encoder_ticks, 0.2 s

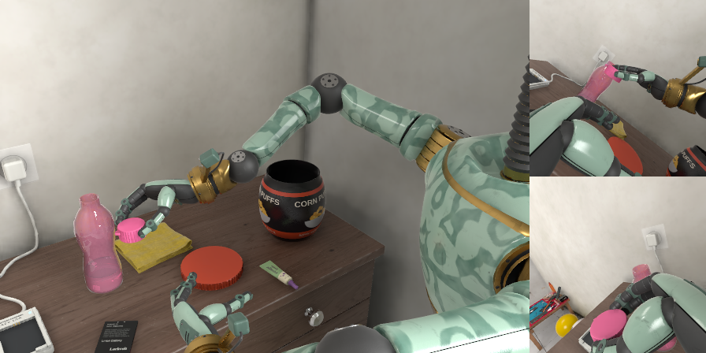R joints 114 37 48 93 10 27 4, 582 -107 179, 50 75 -42, 83 -55 0, 36, tips 13 12 104, 17 61 105, 3 61 105. L joints 98 22 35 77 -111 54 116, 440 -21 125, -39 -92 -9, -92 39 0, 79, tips 13 7 104, 18 -84 106, 3 -85 105. Torso joints 451. Camera 363 538 599, 1 -89 -46, -100 -1 0
3340,2468,2599,3109,2163,2353,2099,36,13,12,104,17,61,105,3,61,105,3161,2298,2441,2925,786,2661,3372,79,13,7,104,18,-84,106,3,-85,105,451

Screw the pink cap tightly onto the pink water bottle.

3390,2429,2539,2969,2250,2221,2075,21,14,34,100,17,47,102,3,52,103,3161,2298,2441,2925,786,2661,3372,79,13,7,105,18,-86,106,4,-85,105,451
